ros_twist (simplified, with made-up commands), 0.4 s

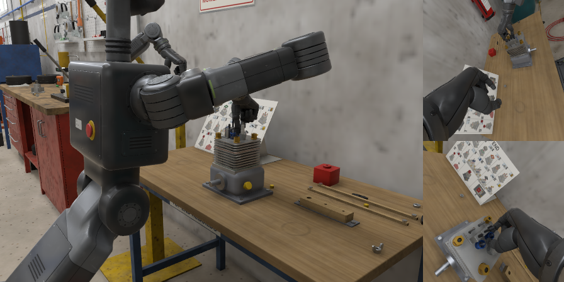R 436 -5 975, -1 0 -100, 91 42 -1, 7, tips 15 31 125, 16 60 125, 6 46 62, -10 43 56, -22 42 51. L 410 364 1113, -1 0 -100, -50 87 0, 15, tips 15 -26 124, 15 -68 125, 7 -43 74, -10 -40 66, -22 -39 60. Base. Camera -352 -892 1233, 58 78 -24, 80 -60 -1

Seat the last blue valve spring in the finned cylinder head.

right_twist: {linear: {x: 0.000, y: 0.000, z: 0.000}, angular: {x: 0.00, y: 0.00, z: 0.00}}
right_gripper: {position: 0.007}
right_thumb: {thumb_x: -0.004, thumb_y: -0.027, thumb_z: 0.006}
right_index: {index_x: -0.002, index_y: 0.023, index_z: 0.006}
right_middle: {middle_x: 0.000, middle_y: 0.000, middle_z: 0.000}
right_ring: {ring_x: 0.000, ring_y: 0.000, ring_z: 0.000}
right_little: {little_x: 0.000, little_y: 0.000, little_z: 0.000}
left_twist: {linear: {x: 0.000, y: 0.000, z: 0.000}, angular: {x: 0.00, y: 0.00, z: 0.00}}
left_gripper: {position: 0.014}
left_thumb: {thumb_x: 0.000, thumb_y: 0.000, thumb_z: 0.000}
left_index: {index_x: 0.000, index_y: 0.000, index_z: 0.000}
left_middle: {middle_x: 0.000, middle_y: 0.000, middle_z: 0.000}
left_ring: {ring_x: 0.000, ring_y: 0.000, ring_z: 0.000}
left_little: {little_x: 0.000, little_y: 0.000, little_z: 0.000}
cmd_vel: {linear: {x: 0.000, y: 0.000}, angular: {z: 0.000}}
